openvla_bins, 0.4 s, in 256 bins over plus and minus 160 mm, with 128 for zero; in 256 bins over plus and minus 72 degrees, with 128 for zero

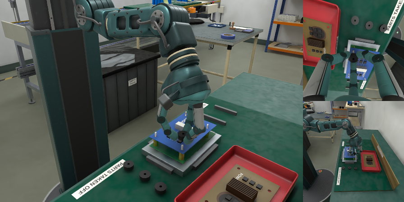R 70 73 560, 0 89 46, -49 -40 77, 19, tips 0 -18 152, 15 9 152, -16 9 152. Base. Camera 428, 0 -89 -46

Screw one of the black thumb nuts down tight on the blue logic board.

128 131 130 128 128 128 7 128 127 129 129 129 129 126 129 129 128 128 128
